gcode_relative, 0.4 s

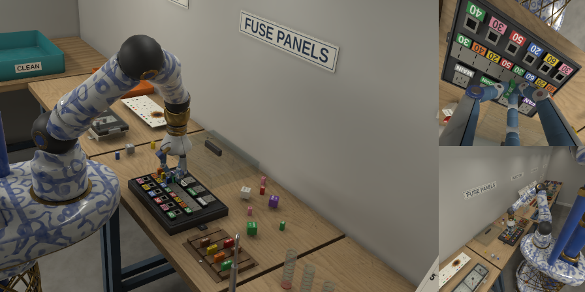R 398 -27 87, 0 -1 -100, 1 100 -1, 1, tips 0 -13 145, 4 5 145, -5 5 145. Base. Camera -242 -1103 874, 52 71 -48, 82 -56 7

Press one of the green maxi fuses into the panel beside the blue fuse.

G91 G1 X-1.1 Y5.1 Z-5.6 A0.0 B0.0 C0.0 S54.1
